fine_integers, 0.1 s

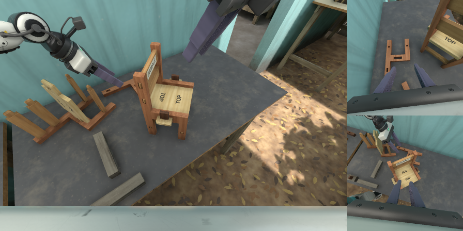R 422 -45 364, 33 32 -89, 70 -72 0, 28. L 590 230 149, 32 -41 -85, -77 -63 2, 64. Base. Head 0 54. Camera 143 0 526, 58 0 -81, 0 -100 0
42228,-4548,36397,-26778,-10821,-6478,2771,58993,23038,14933,25398,-11938,7049,6431,0,0,0,-3,9483

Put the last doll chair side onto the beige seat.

42225,-4547,36403,-26786,-10811,-6446,2771,60855,19886,12477,25630,-12605,6109,6431,-1,-4,1,-13,9475
